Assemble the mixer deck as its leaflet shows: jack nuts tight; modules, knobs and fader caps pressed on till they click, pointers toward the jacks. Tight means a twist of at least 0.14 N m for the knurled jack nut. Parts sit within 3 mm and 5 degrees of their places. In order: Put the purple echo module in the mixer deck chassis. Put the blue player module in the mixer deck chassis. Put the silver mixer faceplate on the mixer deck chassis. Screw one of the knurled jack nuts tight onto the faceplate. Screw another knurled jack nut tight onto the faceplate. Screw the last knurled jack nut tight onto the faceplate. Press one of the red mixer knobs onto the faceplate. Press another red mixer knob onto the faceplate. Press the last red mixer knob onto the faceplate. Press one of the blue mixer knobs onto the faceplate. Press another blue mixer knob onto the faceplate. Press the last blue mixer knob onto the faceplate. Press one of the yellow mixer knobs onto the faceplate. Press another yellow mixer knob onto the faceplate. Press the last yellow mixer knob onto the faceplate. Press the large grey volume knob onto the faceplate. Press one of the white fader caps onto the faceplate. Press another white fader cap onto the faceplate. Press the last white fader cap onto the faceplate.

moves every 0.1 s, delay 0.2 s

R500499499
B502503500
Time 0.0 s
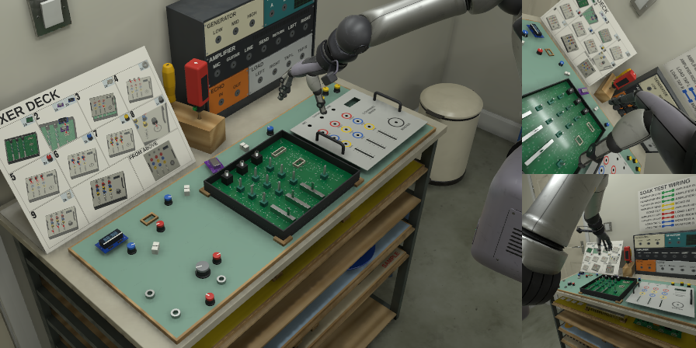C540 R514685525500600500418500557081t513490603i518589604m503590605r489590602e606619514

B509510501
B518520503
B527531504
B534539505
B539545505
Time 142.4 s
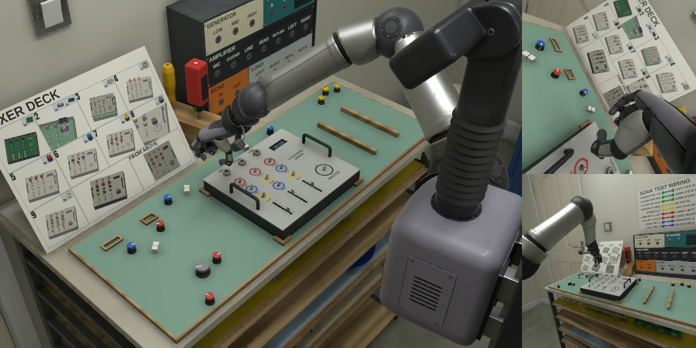C540 R465718514500600500408500540017t513518591i514560591m505536562r492534555e551635500

B495536500
B497520500
hold
hold
hold
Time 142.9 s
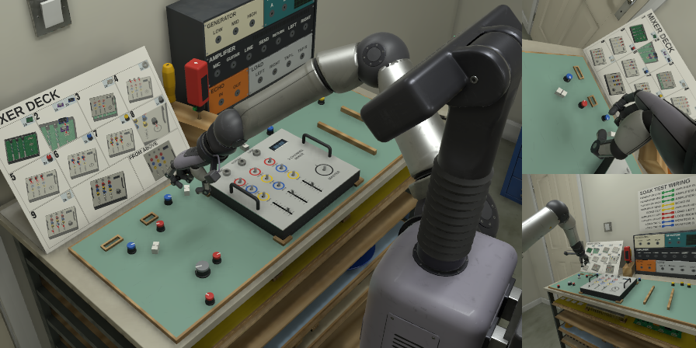C540 R456717493500600501408500540017t513518591i514560591m505536562r492534555e542635480

hold
R499499497
hold
hold
hold
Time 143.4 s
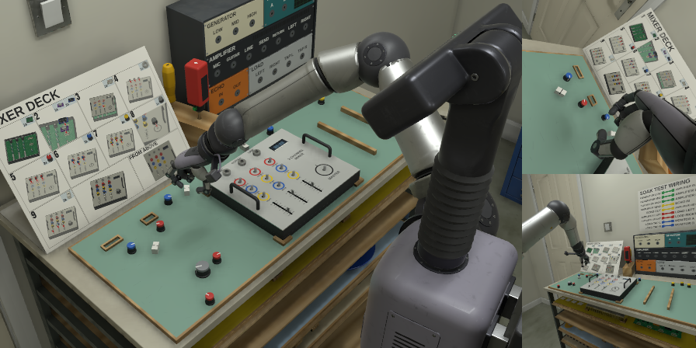C540 R457718494500600500408500540017t513518591i514560591m505536562r492534555e542635480

hold
hold
Rt500500501i500501502m500500501
Rt501495507i500507509m499501510
Rt501485513i501517513m499511528
Rt502476512i503524510m499535539
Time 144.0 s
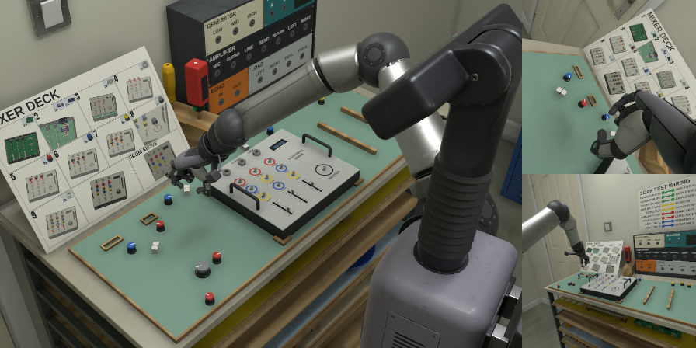C540 R457718494500600500408500540018t513518591i514561593m505536563r492534555e542635480

Rt499478505i506519503m501546530
Rt498485500i503507500m501540514
Ri503502499m501523502
Ri502503499
hold
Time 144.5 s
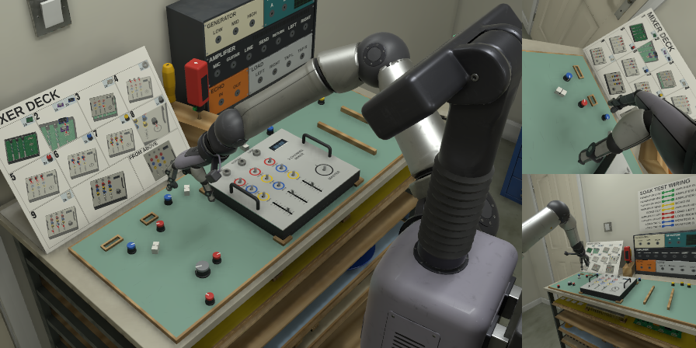C540 R457718494500600500408500540081t513490604i518586605m505583606r492534555e542635480

R501499494500502500500t500508501i501493500m500491500
R503499485500507500500t500516501i500489500m500488500
R506499470500514500500t500515501i500489500m500489500
R511499453500522500500t500512500i500490500m500488500e482470462
R514499439500530500500t500512500i500488500m500488500e479471456
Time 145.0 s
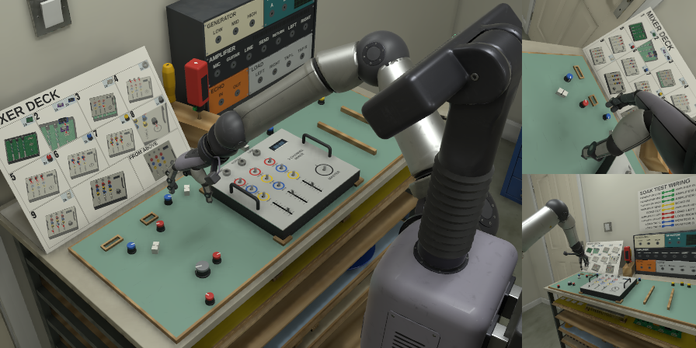C540 R457718492500600500410500543065t513501605i520577606m505579605r492534555e541634479

R517500428500536500500t500506500i500490500m500489500e476475452
R518503421501541500500t500505500i500496500m500495500e469482446
R519512418501543500500t500501500i500499500
R518523422501542500500t500511498i500494499m500495498r500500499
R516536437500537500500t500502500i500499500m500499500r500500501
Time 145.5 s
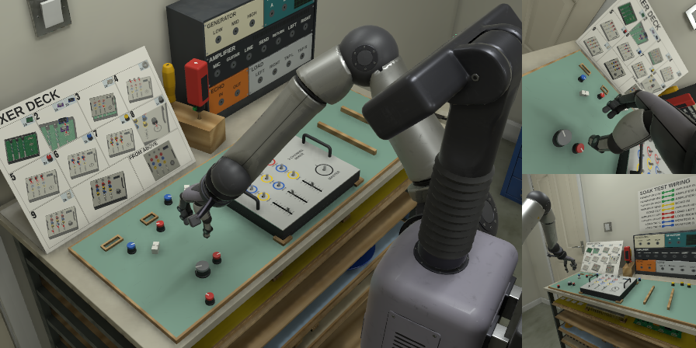C540 R462718469500600500433501574040t513512605i520565606m505565606r492534555e533623461

R511543456500529500500
R507539475500518500500i500502500r500500501
R503528488e480520490
R502515495
hold
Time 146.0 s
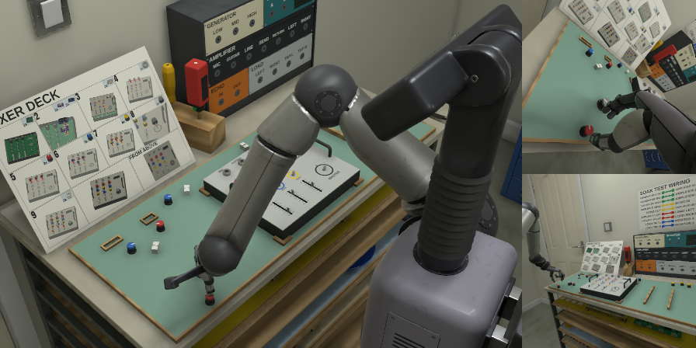C540 R467732445500600500476500597036t513515604i520563605m505564605r492534556e516628442

hold
R500500500
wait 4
R500500500
hold
hold
hold
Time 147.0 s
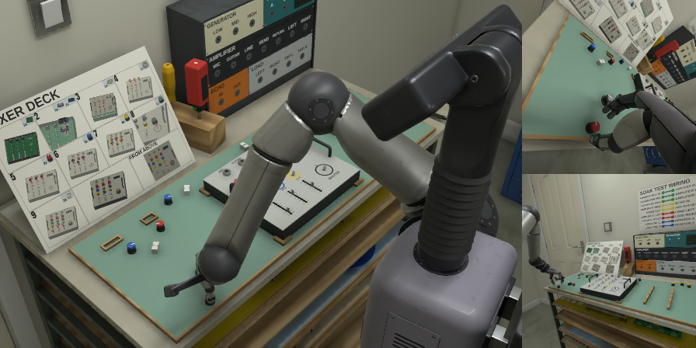C540 R468735445500600500477500597036t513515605i520564605m505564606r492534556e513631442

R500507500500494500500t500506500i500495500m500494500
R501514499500488500500
R501516499500488500500m500494500
R501512499t500504500i500495500m500494500
Rt500504500m500494500
Rt500504500i500495500m500494500
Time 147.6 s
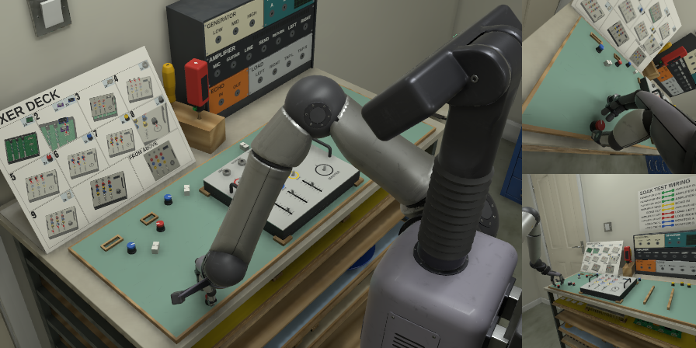C540 R468739445500600500467500595025t513521605i520559605m505557606r492534556e512632441

Rt500504500i500495500m500494500
R500500499t500505500i500495500m500494500
Rt500505500i500495500m500494500
Rt499500500i500495500m500499499
Ri500495500
